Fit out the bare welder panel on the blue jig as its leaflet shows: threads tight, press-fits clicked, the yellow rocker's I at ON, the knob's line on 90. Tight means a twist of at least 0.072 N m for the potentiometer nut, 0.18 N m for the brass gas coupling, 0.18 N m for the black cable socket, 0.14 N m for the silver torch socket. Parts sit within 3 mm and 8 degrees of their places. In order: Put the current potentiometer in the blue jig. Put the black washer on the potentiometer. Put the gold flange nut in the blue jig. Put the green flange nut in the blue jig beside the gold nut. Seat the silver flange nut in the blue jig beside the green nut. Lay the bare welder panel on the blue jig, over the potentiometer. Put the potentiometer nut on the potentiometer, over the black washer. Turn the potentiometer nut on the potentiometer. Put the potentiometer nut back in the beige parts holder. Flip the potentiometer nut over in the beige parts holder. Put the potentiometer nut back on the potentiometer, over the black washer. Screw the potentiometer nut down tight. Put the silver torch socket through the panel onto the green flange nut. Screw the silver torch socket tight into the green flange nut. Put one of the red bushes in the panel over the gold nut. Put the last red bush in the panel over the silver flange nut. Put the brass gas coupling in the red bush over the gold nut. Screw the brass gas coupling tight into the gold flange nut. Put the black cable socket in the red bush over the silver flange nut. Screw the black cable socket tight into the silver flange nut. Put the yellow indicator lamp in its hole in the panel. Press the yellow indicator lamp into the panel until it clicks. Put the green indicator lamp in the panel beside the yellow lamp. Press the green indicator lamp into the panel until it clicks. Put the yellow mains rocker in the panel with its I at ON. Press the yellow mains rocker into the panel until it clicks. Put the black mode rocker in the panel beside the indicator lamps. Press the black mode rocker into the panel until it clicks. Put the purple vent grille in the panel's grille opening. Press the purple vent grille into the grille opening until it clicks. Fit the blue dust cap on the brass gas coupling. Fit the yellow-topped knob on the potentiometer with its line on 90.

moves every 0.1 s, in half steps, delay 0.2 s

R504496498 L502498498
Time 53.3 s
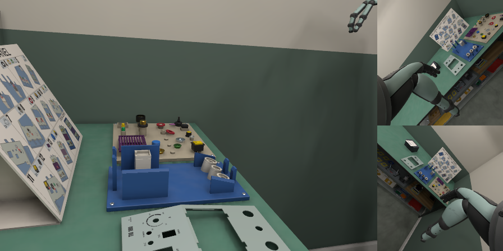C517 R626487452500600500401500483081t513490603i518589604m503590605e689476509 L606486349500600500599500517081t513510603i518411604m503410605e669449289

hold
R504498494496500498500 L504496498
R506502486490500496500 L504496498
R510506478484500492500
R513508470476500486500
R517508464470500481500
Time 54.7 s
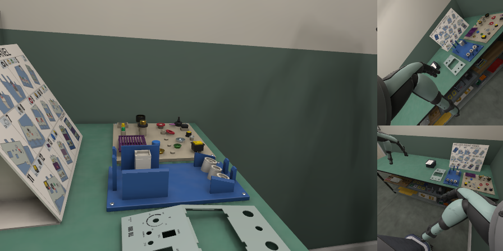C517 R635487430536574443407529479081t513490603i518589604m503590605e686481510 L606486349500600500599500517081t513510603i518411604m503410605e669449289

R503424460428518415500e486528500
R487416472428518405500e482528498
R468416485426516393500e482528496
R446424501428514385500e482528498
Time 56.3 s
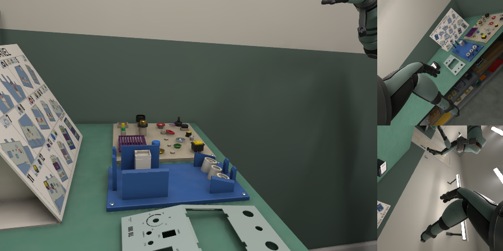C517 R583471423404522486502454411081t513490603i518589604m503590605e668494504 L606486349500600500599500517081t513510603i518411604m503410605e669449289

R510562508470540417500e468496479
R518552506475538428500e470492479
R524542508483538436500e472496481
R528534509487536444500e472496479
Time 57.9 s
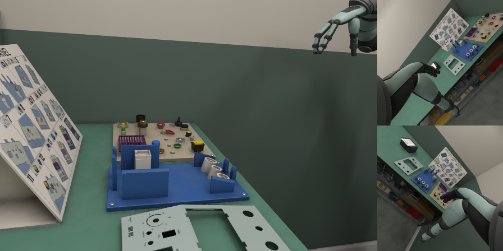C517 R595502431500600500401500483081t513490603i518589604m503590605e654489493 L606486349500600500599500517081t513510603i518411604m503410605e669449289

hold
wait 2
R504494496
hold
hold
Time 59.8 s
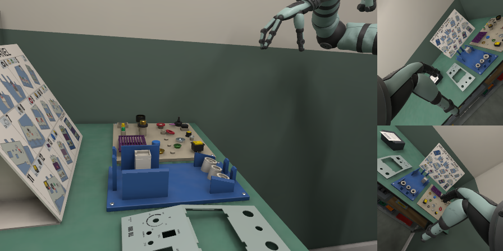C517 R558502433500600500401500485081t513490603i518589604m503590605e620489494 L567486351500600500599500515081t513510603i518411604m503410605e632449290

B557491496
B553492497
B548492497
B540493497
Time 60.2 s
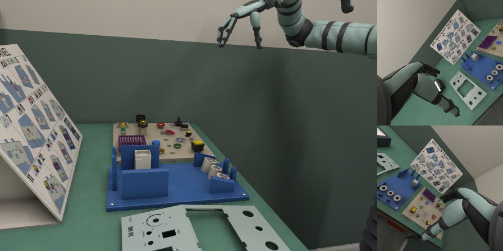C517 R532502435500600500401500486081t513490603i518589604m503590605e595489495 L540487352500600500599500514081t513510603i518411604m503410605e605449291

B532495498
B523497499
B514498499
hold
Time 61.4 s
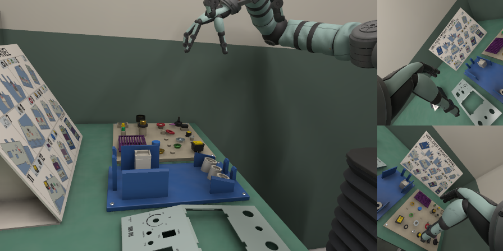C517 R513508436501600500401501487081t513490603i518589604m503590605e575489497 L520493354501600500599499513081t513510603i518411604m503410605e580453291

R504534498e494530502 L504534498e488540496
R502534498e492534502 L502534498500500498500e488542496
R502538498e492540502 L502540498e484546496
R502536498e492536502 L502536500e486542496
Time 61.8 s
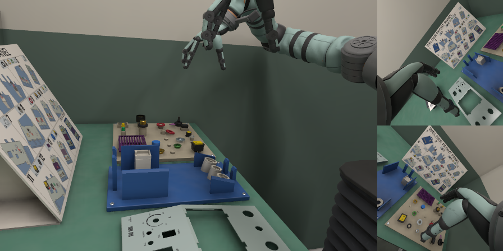C517 R513518436501600500401501487081t513490603i518589604m503590605e575494499 L520503354501600500599499513081t513510603i518411604m503410605e578461290

R504532500e494534502 L504532500e488538496
R506530500e494536502 L506530498e490538496
R506530498e492538502 L506530498500500502500e490540496
R504524498e490540500 L506526500e490540496
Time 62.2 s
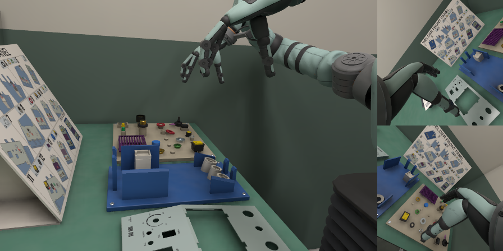C517 R513527436501600500401501487081t513490603i518589604m503590605e574502500 L520512354502600500599498513081t513510603i518411604m503410605e575470289

R506510500500500502500e492530500 L506510500e496526498
R506496500e498510500 L508496498500500502500
Re496500498
R506494498
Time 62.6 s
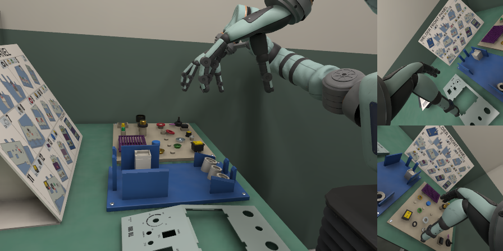C517 R513532436500600500401500487081t513490603i518589604m503590605e574509501 L520517354501600500599499513081t513510603i518411604m503410605e574478288

R504500498
hold
E497496
L502498500 E485478
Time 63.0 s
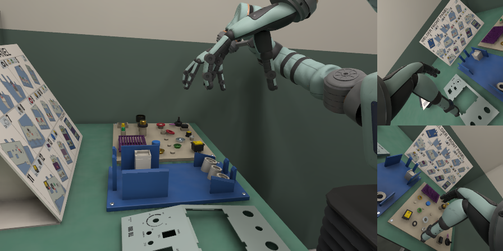C517 R514531436500600500401500487081t513490603i518589604m503590605e574509501 L521516354500600500599500513081t513510603i518411604m503410605e575477288

E468453
E457437
E459441
hold
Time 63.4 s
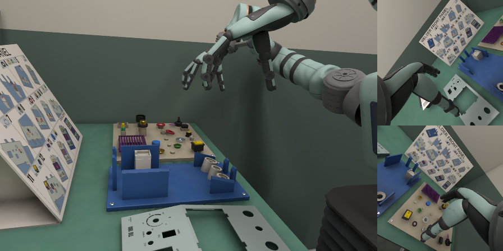C517 R514531436500600500401500487081t513490603i518589604m503590605e574509501 L521516354500600500599500513081t513510603i518411604m503410605e575477288

hold
hold
hold
hold
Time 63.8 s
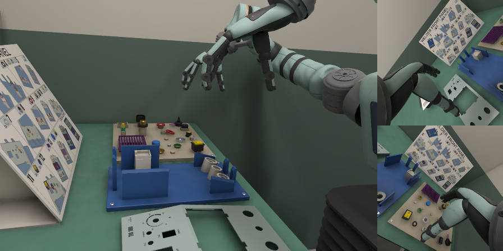C517 R514531436500600500401500487081t513490603i518589604m503590605e574509501 L521516354500600500599500513081t513510603i518411604m503410605e575477288

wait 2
L507512476
L513526454
L517536435
L520542427502498498500
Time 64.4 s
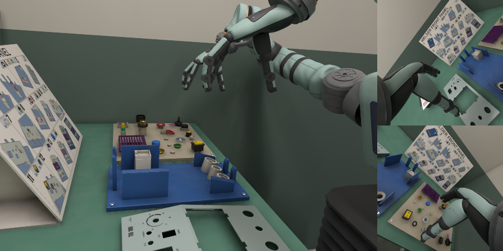C517 R514531436500600500401500487081t513490603i518589604m503590605e574509501 L521516353500600500599500513081t513510603i518411604m503410605e575478286

L519538433
L516530446
L511520463
L508512478
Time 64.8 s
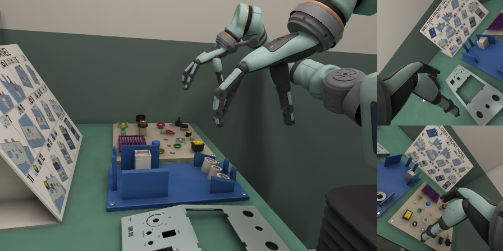C517 R514531436500600500401500487081t513490603i518589604m503590605e574509501 L525526338500600501599500514081t513510603i518411604m503410605e581484273

L503506487
L503502493
L503500495
hold
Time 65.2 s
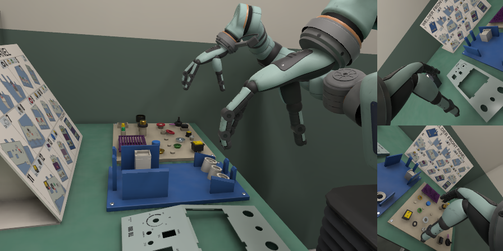C517 R514531436500600500401500487081t513490603i518589604m503590605e574509501 L526530332501600501599499514081t513510603i518411604m503410605e584487268

hold
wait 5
L502496500
L504494499
hold
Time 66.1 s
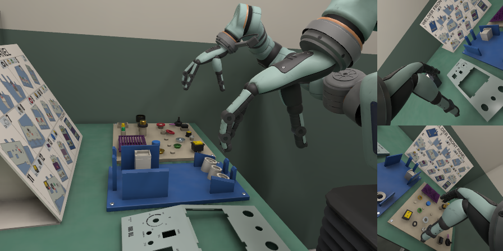C517 R514531436500600500401500487081t513490603i518589604m503590605e574509501 L526530331501600500599499514081t513510603i518411604m503410605e585487268

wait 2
Rm500499500
Ri498500500m500487500
Ri497500500m500460488
Ri496500500m501453471
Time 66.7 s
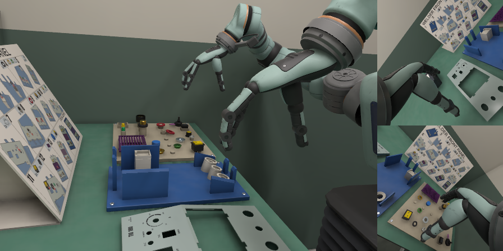C517 R514531436500600500401500487081t513490603i518589604m503589605e574509501 L526530331501600500599499514081t513510603i518411604m503410605e585487268

Ri497500500m502463460
Ri498500500m502483468
hold
hold
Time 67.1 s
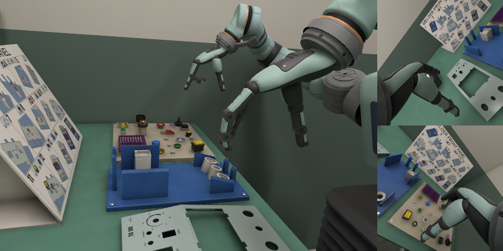C517 R514531436500600500401500487062t513490603i514589604m505539573e574509501 L526530331501600500599499514081t513510603i518411604m503410605e585487268

hold
R494510522t500505501i500495501m500500499
R487524548t500511501i500489501
R481532567500502500500t500512501i500489501
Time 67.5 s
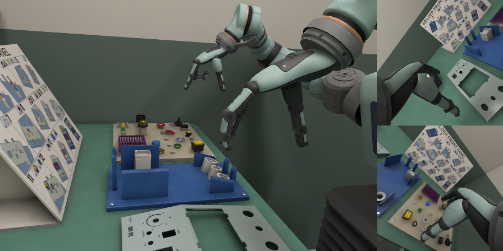C517 R513532437500600500401500487060t513490603i513589604m505537563e574509501 L526530331501600500599499514081t513510603i518411604m503410605e585487268

R477538578500504500500t500513500i500488500
R474542583t500512500i500487500
R474544583500502502500t500512500i500487500
R476544582500504502500t500513500i500487500
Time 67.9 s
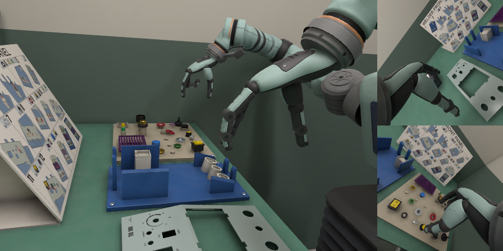C517 R508540452501600500401501489039t513504605i513574605m505537562e585506505 L527530331501600500599499514081t513510603i518411604m503410605e585487268

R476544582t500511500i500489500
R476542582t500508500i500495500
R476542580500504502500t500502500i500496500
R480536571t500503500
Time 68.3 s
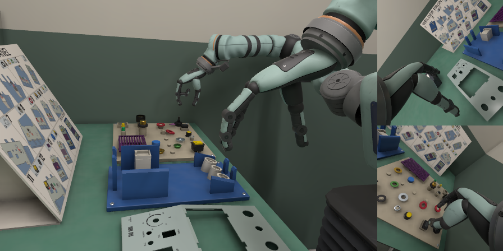C517 R503550468501600500400501491020t513516605i513561605m505537562e592502505 L527530331501600500599499514081t513510603i518411604m503410605e585487268

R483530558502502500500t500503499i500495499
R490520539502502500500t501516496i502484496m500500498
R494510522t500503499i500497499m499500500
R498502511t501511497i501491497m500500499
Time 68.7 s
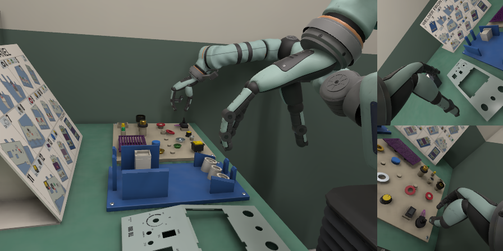C517 R497559486501600500400501492012t513522604i513555605m505537562e592503506 L526530332501600500599499514081t513510603i518411604m503410605e585487268

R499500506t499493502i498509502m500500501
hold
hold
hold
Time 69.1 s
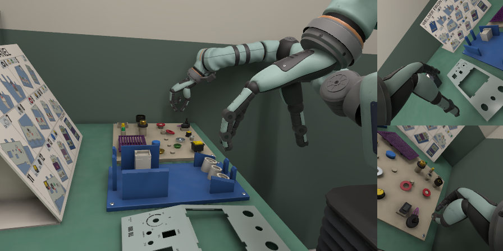C517 R496561488500600500400500493003t513528603i514551604m505537562e591504506 L527530331501600500599499514081t513510603i518411604m503410605e585487268

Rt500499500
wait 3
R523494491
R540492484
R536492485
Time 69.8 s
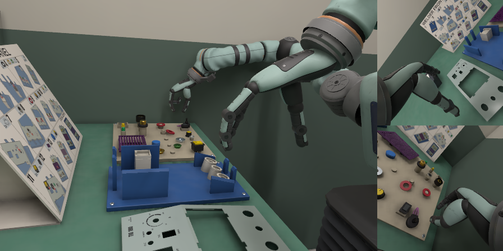C517 R496561488500600500400500493012t513522604i513556605m505537562e591504506 L526530331501600500599499514081t513510603i518411604m503410605e585487268

R524494489
R515496493
R509496496
R505496497
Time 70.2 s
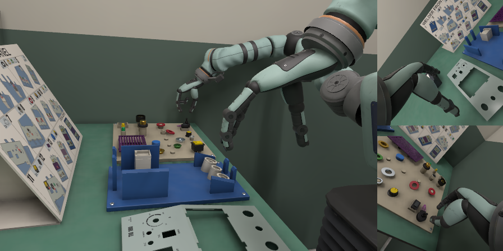C517 R503560486500600500400500493012t513522604i513556605m505537562e596499505 L527530331501600500599499514081t513510603i518411604m503410605e585487268

hold
hold
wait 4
R503510493
R503526487
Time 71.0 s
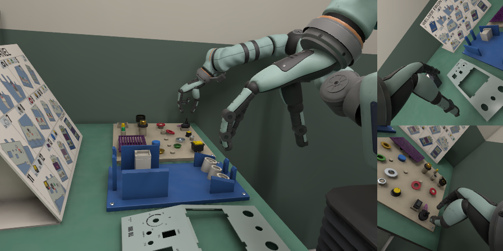C517 R504560485500600500400500493012t513522604i513556605m505537562e597498505 L526530331501600500599499514081t513510603i518411604m503410605e585487268

R502528491
R502520498
R502514500500500502500
R504508497
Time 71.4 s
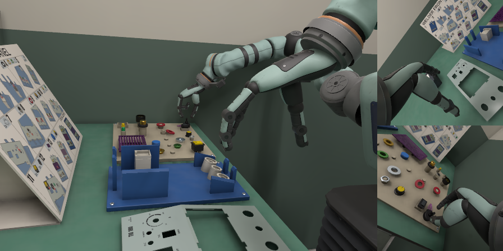C517 R504565484500600500400500493012t513522604i513556605m505537562e595499505 L526530331501600500599499514081t513510603i518411604m503410605e585487268

R504502497
hold
hold
R502496500t500503500i500498500
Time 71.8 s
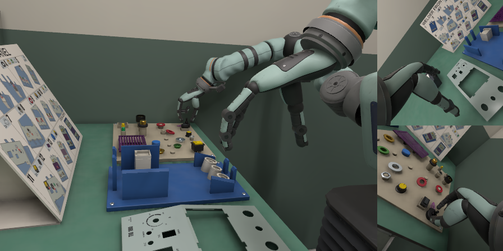C517 R504568484500600500400500493012t513522604i513556605m505537562e595500505 L527530331501600500599499514081t513510603i518411604m503410605e585487268

Rt500505500i500496500
Ri500496500
Rt500504500i500495500
Rt500504500i501495500
Rt500504500i501495500
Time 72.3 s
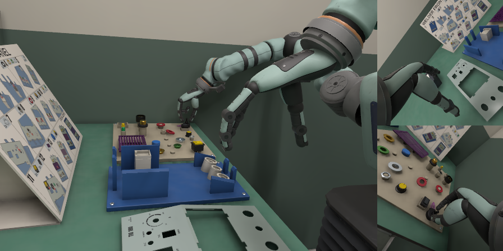C517 R504568484500600500400500493006t513526604i513553605m505537562e595500505 L526530331501600500599499514081t513510603i518411604m503410605e585487268

Rt500504500i501495500
Rt500504500i500495500
Rt500504500i500495500
Rt500502499i500497499
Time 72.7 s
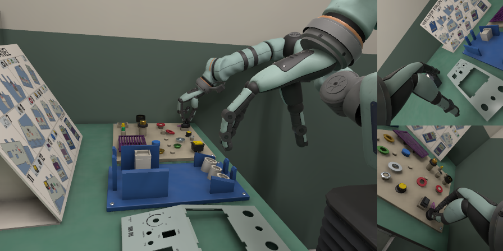C517 R504568484500600500400500493000t513530604i514548606m505537562e595500505 L526530331501600500599499514081t513510603i518411604m503410605e585487268

Rt501507497i502492496m500500498
Rt501512495i502488494m500500497
Rt501513495i502488495
R502492500t501513495m500500497
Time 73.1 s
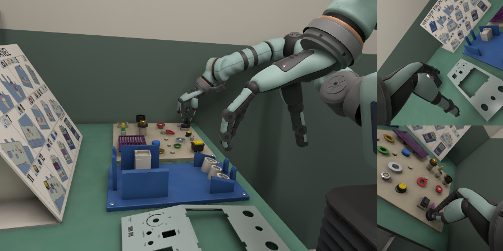C517 R504568484500600500400500493000t513531604i514545605m505537561e595500505 L526530331501600500599499514081t513510603i518411604m503410605e585487268

R502488500
R504484497t502512496m500500497
R503480493i502488495
R495466476500502500500
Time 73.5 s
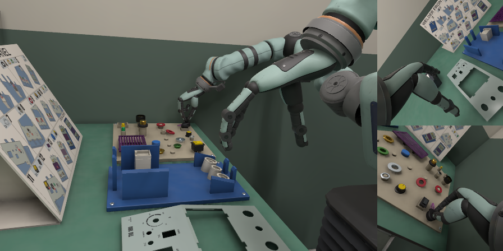C517 R504567484500600500400500493000t512533604i514545605m505537558e595500505 L526530331501600500599499514081t513510603i518411604m503410605e585487268

R490456451500504500500m500500498
R482462424500504500500
R479474408500504500500
R476482403500504500500m500500498
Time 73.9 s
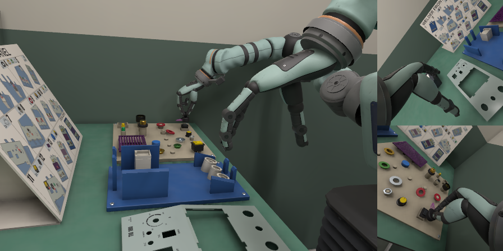C517 R502560476500600500400500495000t512533604i514545605m505537556e594501505 L527530331501600500599499514081t513510603i518411604m503410605e585487268

R476484403500504500500e417564484
R476482403500504502500
R478482400500504502500
R478484400
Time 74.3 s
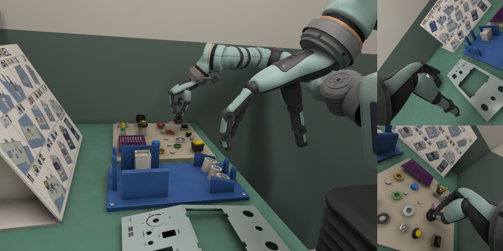C517 R497557458501600500400501498000t512533604i514545605m505537554e579514504 L526530332501600500599499514081t513510603i518411604m503410605e585487268

R478484402500504500500
R478484402
R478482402500504502500
R478482402498504502500
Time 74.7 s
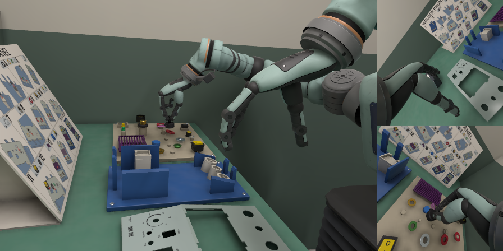C517 R491554436500600500400500501000t512533604i514545605m505537554e561522494 L526530331501600500599499514081t513510603i518411604m503410605e585487268

R478484402498504500500
R478488402
R479492404500504502500
R481498416
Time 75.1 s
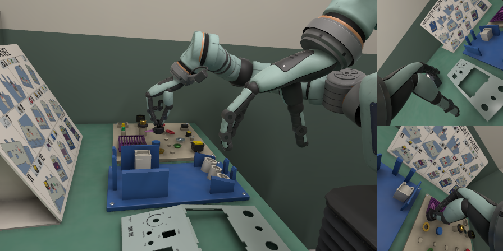C517 R485551412501600500400501504000t512533604i514545605m505537554e545523477 L526530331501600500599499514081t513510603i518411604m503410605e585487268

R484504432500502502500
R491506455
R495506475
R498504488t503509497i502490496m500501499
